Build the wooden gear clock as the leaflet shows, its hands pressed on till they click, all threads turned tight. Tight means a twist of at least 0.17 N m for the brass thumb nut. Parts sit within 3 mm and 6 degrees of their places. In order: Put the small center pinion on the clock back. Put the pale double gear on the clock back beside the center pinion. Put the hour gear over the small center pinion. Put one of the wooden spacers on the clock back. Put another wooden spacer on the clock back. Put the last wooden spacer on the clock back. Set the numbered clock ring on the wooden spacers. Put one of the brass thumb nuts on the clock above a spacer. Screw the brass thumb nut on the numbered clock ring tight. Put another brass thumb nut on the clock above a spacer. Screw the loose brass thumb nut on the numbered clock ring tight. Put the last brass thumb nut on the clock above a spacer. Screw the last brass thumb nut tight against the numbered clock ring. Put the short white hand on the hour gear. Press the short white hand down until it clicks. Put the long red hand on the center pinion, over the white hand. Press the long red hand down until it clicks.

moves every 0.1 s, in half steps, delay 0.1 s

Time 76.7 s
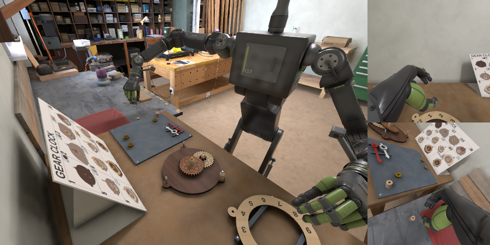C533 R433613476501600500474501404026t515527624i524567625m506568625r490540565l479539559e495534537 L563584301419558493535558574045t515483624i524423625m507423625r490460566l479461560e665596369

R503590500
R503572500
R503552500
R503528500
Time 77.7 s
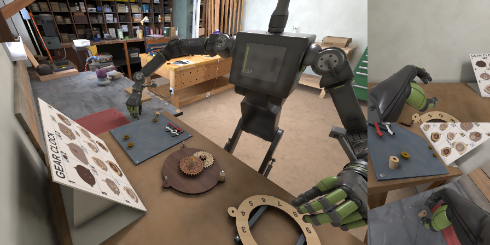C533 R433634476500600500474500403030t515525624i524569625m506569625r490540566l479539560e491545531 L564584301419558493535558574045t515483624i524423625m507423625r490460566l479461560e665596369

R502512503
R502520503
R501520502
R503518500
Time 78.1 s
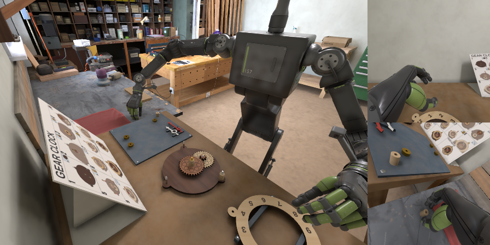C533 R433638476500600500474500403030t515525624i524569625m506569625r490540566l479539560e491548530 L564584301419558493535558574045t515483624i524423625m507423625r490460566l479461560e665596369

R503512500
hold
hold
Rt500506500i500496500m500495500
hold
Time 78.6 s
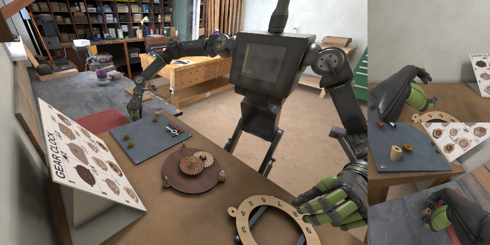C533 R433640476500600500474500403029t515525624i524569625m506569625r490540566l479539560e490549530 L563584301419558493535558574045t515483624i524423625m507423625r490460566l479461560e665596369

Rt500505500m500495500
Rt500504500i500496500m500495500
R503498500t500504500m500495500
Rt500504500i500496500m500495500
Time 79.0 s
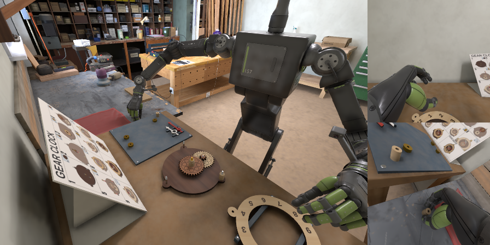C533 R433640476500600500474500403016t515532624i524564625m506562625r490540566l479539560e490549530 L563584301419558493535558574045t515483624i524423625m507423625r490460566l479461560e665596369

Rt499500500i500496500m500499500
hold
Ri500496500
Ri500496500
